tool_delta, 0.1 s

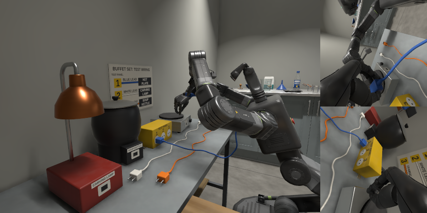R 121 239 1121, -25 93 28, -77 -1 -64, 0, tips 14 43 122, 24 47 125, 5 50 125, -10 41 59, -22 41 54. L 166 97 951, -41 84 36, -66 0 -76, 24, tips 14 -27 124, 23 -66 126, 6 -66 125, -10 -43 56, -22 -42 51. Base. Camera 379, 0 17 98, 100 2 0

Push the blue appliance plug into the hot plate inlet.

R478451511502512509500t500500500i502504501m500500500r500500500l500500500 L504458531497502496485t503473491i499515495m500511496r500500500l500500500 B500500500
